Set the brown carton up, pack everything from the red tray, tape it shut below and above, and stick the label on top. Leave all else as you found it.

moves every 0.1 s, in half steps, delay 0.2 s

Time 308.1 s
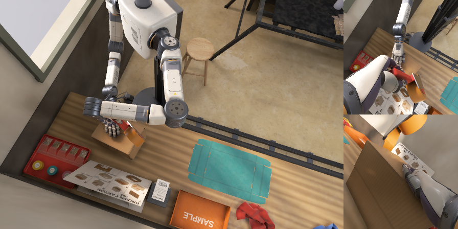C567 R442823359508588454512453412028t549606574i527644597m505653602r482645597l460623585e433787483 L461748339552583478557447437016t515470624i517440625m503439625r488451620l473444609e528700332

Ri500499500m500499502 L547544475510500518500
Ri500500499 L521550485508500512500i499521491
Ri500500499r501500500 L499546496505500509500
Ri500500499r501499501 L484528503507500515500t503460480i497519491r500501499
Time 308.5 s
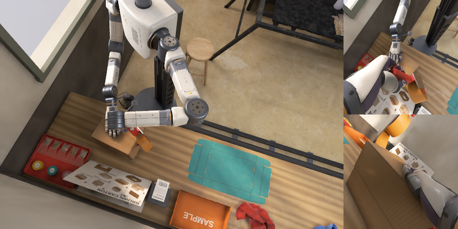C567 R442823359508588454512453413028t549606574i527643598m505654602r482645598l460623585e433787483 L472757335540590485563461433016t515471624i523440625m503439625r488449620l473444609e545704336

Ri500500499r501500500 L484512506510500523500i495517493
Ri500500498m500495505r500499501 L490502503515498532500
Ri500500497m500499501r500500499 L494498502517500535500t506461481i498522490m502515493r500501500
Ri500501496m500496504r500500499 L494496500515500529500
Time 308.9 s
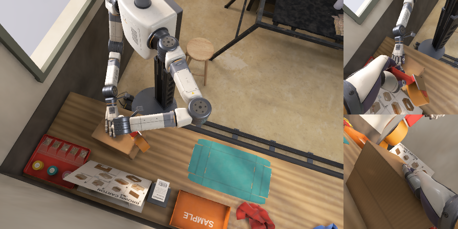C567 R442823359507588453512453413028t549606574i527643598m505653603r483645598l460623585e433787483 L469762336524597492569477431016t513468624i521438626m503437626r488449620l473444609e550706338

Ri500502496m500498501r500500498 L493498498511500522500t505464482i500526488m502517491
Ri500501498m500499501r500500498 L493498501507500515500i504527488m501516492r500499500
Ri500498503m499500499r500500498
Rt500500501i500498504r500501497 Lt506460481i501522490
